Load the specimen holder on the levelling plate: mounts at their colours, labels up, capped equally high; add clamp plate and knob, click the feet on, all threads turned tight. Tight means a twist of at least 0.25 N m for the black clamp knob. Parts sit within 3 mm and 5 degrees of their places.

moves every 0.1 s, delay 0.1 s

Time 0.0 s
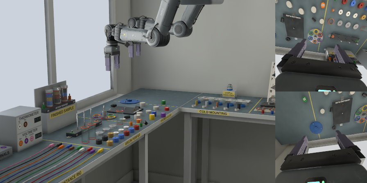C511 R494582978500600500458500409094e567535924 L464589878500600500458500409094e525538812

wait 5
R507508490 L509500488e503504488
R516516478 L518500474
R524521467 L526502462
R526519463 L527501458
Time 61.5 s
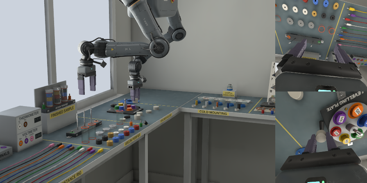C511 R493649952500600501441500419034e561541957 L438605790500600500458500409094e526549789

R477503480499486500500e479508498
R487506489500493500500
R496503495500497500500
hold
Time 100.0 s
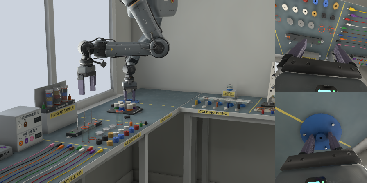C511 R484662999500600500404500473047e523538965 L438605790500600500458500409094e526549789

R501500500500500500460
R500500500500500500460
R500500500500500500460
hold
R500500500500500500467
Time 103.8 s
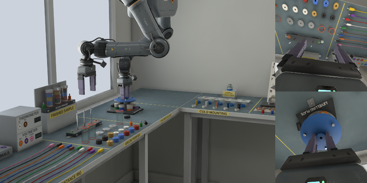C511 R479644934500600500443500418031e541540964 L438605790500600500458500409094e526549789

R500508500
R499508500
R499507500
R499504500
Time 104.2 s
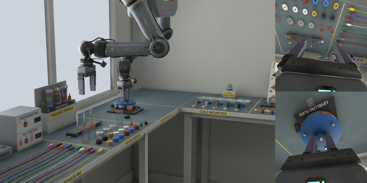C511 R479648933500600500443500418031e540541963 L438605790500600500458500409094e526549789

hold
hold
R501501501500500500516
hold
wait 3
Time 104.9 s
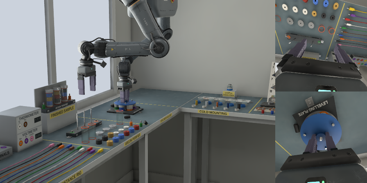C511 R478649933500600500443500418031e540542963 L438605790500600500458500409094e526549789

R500501500
hold
hold
R500494500500497500500
R500484500500493500500
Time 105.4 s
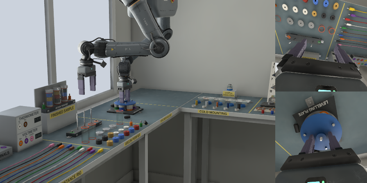C511 R479649934500600500443500418047e540542962 L438605790500600500458500409094e526549789

R498479503500484500500
R496482507500474500500
R494488510500468500500
R492493511500466500500
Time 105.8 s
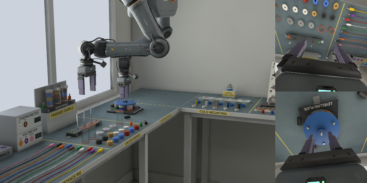C511 R477641935500600500471500404047e538537968 L438605790500600500458500409094e526549789

R492497512500466500500
R492500513500466500500
R491501514500465500500e484491508
R490503515500465500500e483491508
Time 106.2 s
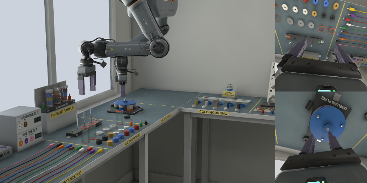C511 R474640940499600500517500401047e535534971 L438605790500600500458500409094e526549789

R489504517500466500500
R489506518500466500500
R488507518500466500500
R488508517500466500500
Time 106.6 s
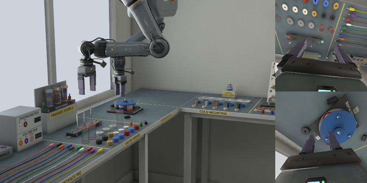C511 R470641948500600500565500424047e528531974 L438605790500600500458500409094e526550789

R489508516500465500500
R490508516501465500500
R491507515501466500500
R491507513500466500500
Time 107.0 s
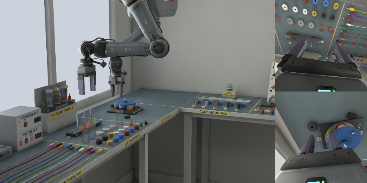C511 R465645955500600500594500467047e521529974 L438605790500600500458500409094e526550789

R491510512500466500500
R491515514500465500500
R493518512500469500500
R495517508500476500500
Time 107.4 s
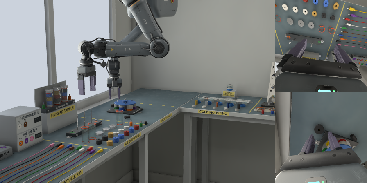C511 R460651962500600500597500525047e511529971 L438605790500600500458500409094e526550789

R498512503500485500500
R499505501500494501500
hold
R501500500501500500500
